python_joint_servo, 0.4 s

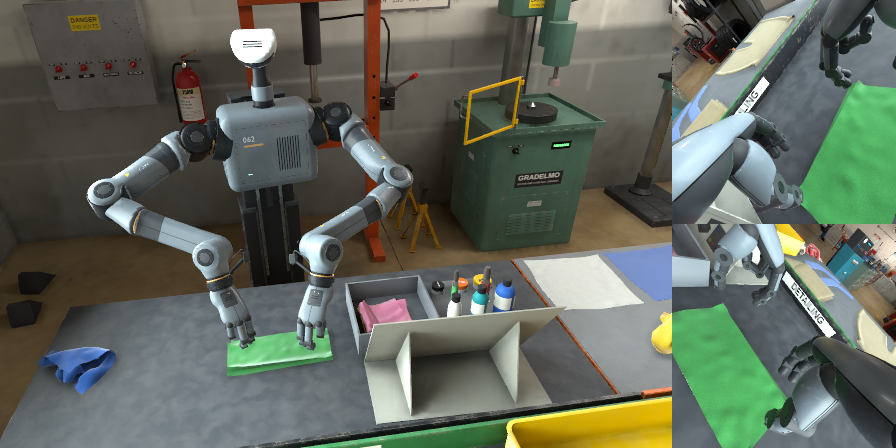R joints 37 69 -62 119 42 -55 53, 530 -196 919, -14 -3 -99, 96 25 -15, 50, tips 17 14 124, 27 80 124, 6 80 124, -13 40 67. L joints 57 33 -70 91 49 -59 37, 596 -22 921, -13 8 -99, -81 57 15, 50, tips 17 -13 124, 27 -80 125, 6 -80 124, -13 -40 66. Torso joints 738. Base. Camera 1518 -219 1782, -83 24 -50, 30 95 -4
right.servo_j([0.644, 1.207, -1.085, 2.069, 0.729, -0.961, 0.930])
right.gripper.move(0.050)
right.move_thumb(0.017, 0.014, 0.124)
right.move_index(0.027, 0.080, 0.124)
right.move_middle(0.006, 0.080, 0.124)
right.move_ring(-0.013, 0.040, 0.067)
left.servo_j([0.997, 0.575, -1.223, 1.580, 0.847, -1.034, 0.653])
left.gripper.move(0.050)
left.move_thumb(0.017, -0.013, 0.124)
left.move_index(0.027, -0.080, 0.125)
left.move_middle(0.006, -0.080, 0.124)
left.move_ring(-0.013, -0.040, 0.066)
torso.move(0.738)
base.move(0.000, 0.000, 0.000)

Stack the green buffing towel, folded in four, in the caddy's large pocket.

right.servo_j([0.631, 1.270, -1.134, 2.126, 0.740, -0.776, 0.727])
right.move_thumb(0.017, 0.014, 0.123)
right.move_index(0.026, 0.080, 0.124)
right.move_ring(-0.013, 0.041, 0.066)
left.servo_j([0.996, 0.588, -1.231, 1.579, 0.960, -0.895, 0.366])
left.move_index(0.026, -0.080, 0.125)
left.move_ring(-0.013, -0.041, 0.066)
